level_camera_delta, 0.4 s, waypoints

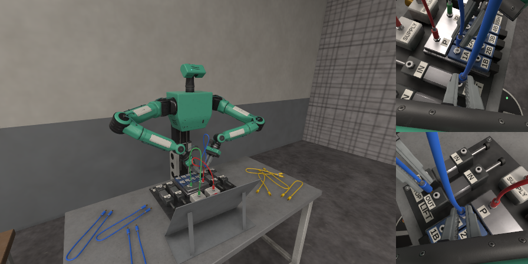R 10 597 1110, 62 78 11, 17 1 -98, 13. L 67 587 1185, -45 77 -45, -71 0 70, 13. Base. Camera 706, 0 29 96, 100 -1 0

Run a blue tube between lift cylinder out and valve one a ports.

R500500500500500501487 L500504501500500500487 B500500500
